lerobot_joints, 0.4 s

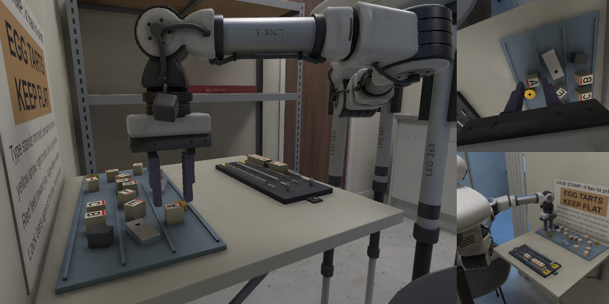R joints -55 103 92 82 77 90 -113, 809 133 52, 1 0 -100, 100 -7 1, 35. Torso joints 588. Base. Camera 913 515 194, -45 -87 -20, -88 47 -2
{"j1.pos": -54.8, "j2.pos": 102.8, "j3.pos": 91.6, "j4.pos": 82.2, "j5.pos": 77.4, "j6.pos": 89.7, "j7.pos": -113.1, "grip.pos": 32, "t1.pos": 587.5, "forward.pos": 0.0, "left.pos": 0.0, "turn_left.pos": 0.0}

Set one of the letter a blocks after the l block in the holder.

{"j1.pos": -55.0, "j2.pos": 101.5, "j3.pos": 92.8, "j4.pos": 83.0, "j5.pos": 78.5, "j6.pos": 88.3, "j7.pos": -113.2, "grip.pos": 15, "t1.pos": 587.5, "forward.pos": 0.0, "left.pos": -0.2, "turn_left.pos": 0.0}
